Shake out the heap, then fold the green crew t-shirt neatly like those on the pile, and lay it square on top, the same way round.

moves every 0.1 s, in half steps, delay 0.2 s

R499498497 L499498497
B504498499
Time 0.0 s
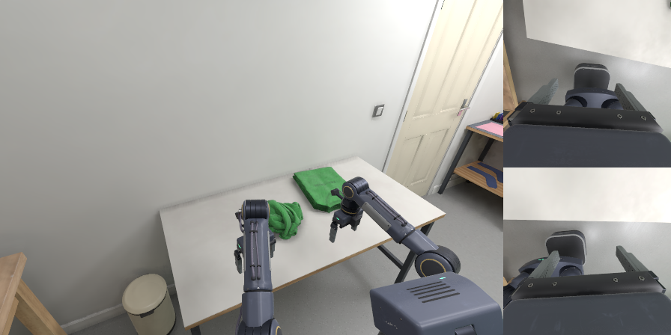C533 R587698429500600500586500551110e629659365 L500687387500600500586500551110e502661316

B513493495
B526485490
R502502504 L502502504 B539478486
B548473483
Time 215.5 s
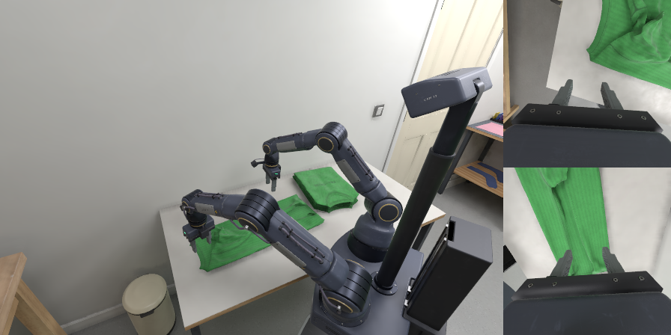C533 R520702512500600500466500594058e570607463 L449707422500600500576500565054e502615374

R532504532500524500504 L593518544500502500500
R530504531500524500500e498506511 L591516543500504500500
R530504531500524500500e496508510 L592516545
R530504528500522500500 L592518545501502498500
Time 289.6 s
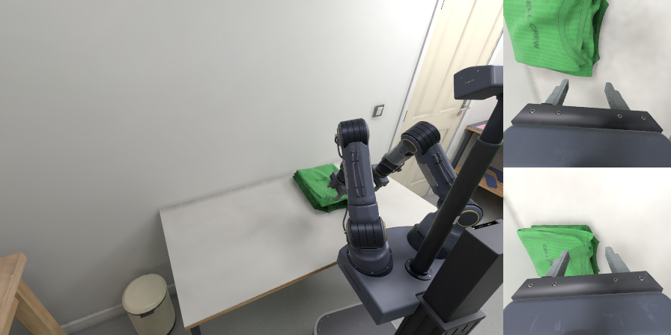C533 R651710526488592538526540412070e643601450 L599710511489592539526540412070e582595446

R526440488509500501500 L495440478508500503500
R527438486509500501500 L493438477508500503500
R526444488508500503500 L494444480508500503500
R520456491506502501500 L496456483505500503500
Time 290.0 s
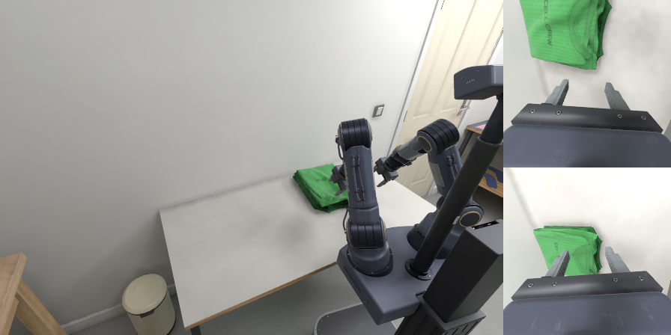C533 R657698524487589544526546415070e650595440 L597698507487589544525546415070e578590432

R513472494504502500500 L498472487503500502500
R507488497 L499486494
hold
hold
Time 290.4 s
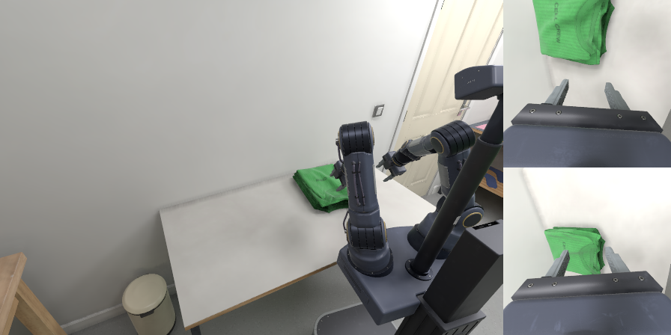C533 R661688522486587548525550417070e654593432 L596688503486587548525550417070e575588423

hold
hold
hold
hold
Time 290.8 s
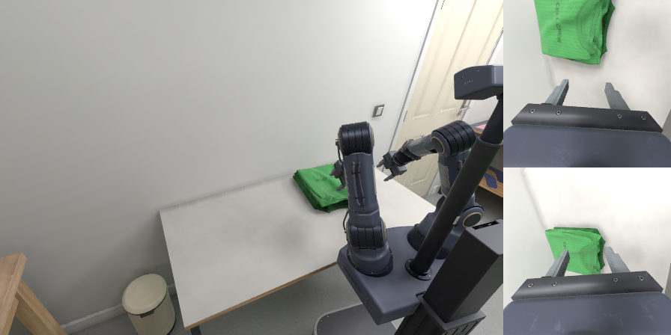C533 R661688523486587548525550417070e654593432 L596688503486587548525550417070e575588422

hold
hold
hold
hold
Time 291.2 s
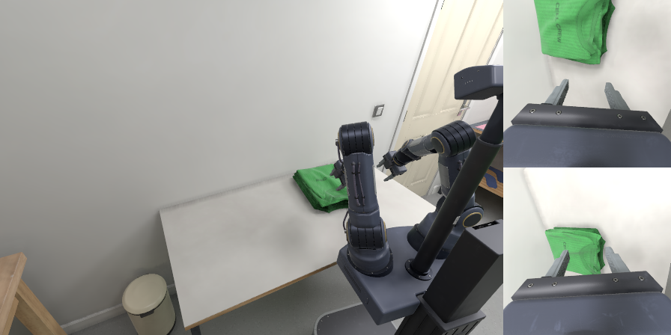C533 R661688522486587548525550417070e654593432 L596688503486587548525550417070e575588422

hold
hold
hold
hold
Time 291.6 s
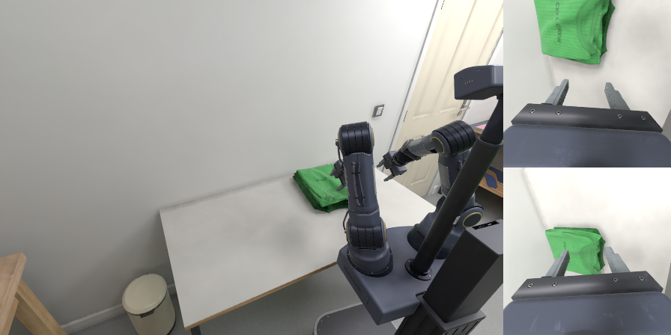C533 R661688522486587548525550417070e654593432 L596688503486587548525550417070e575588422

done
